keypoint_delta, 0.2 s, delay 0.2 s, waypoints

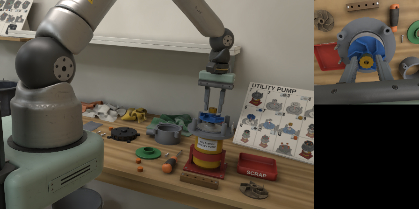R 205 224 868, 0 100 0, -93 0 38, 35. Base. Camera 448, 2 25 97, 100 -7 0

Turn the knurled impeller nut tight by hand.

R500500500500500542500500459 B500500500
